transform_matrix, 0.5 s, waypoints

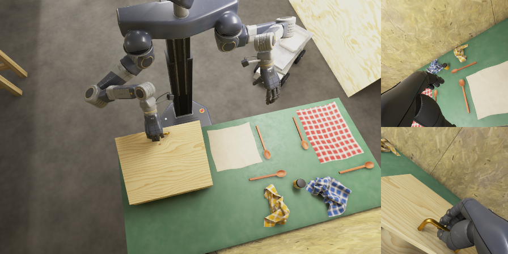R 429 -209 1123, 11 1 -99, 99 -2 11, 0, tips 16 40 124, 22 52 125, 3 51 125, -13 55 121, -28 53 110. L 374 305 1222, 0 0 -100, -97 -24 0, 96, tips 15 12 123, 21 -106 124, 4 -106 125, -13 -107 122, -28 -104 102. Base. Camera 805 -150 2060, -38 9 -92, 24 97 0
right matrix: 0.018 0.994 0.109 0.429 1.000 -0.019 0.005 -0.209 0.007 0.109 -0.994 1.123; gripper: 0.000; thumb: 0.016 0.040 0.124; index: 0.022 0.052 0.125; middle: 0.003 0.051 0.125; ring: -0.013 0.055 0.121; little: -0.028 0.053 0.110
left matrix: 0.239 -0.971 -0.002 0.374 -0.971 -0.239 0.003 0.305 -0.003 0.002 -1.000 1.222; gripper: 0.096; thumb: 0.015 0.012 0.123; index: 0.021 -0.106 0.124; middle: 0.004 -0.106 0.125; ring: -0.013 -0.107 0.122; little: -0.028 -0.104 0.102
base: 0.000 0.000 0.000

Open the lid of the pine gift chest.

right matrix: 0.030 0.994 0.101 0.435 1.000 -0.031 0.006 -0.210 0.009 0.100 -0.995 1.137; thumb: 0.019 0.070 0.109; index: 0.019 0.033 0.115; middle: 0.004 0.044 0.121; ring: -0.012 0.051 0.119; little: -0.025 0.047 0.107
left matrix: 0.239 -0.971 -0.001 0.373 -0.971 -0.239 0.002 0.305 -0.002 0.001 -1.000 1.222
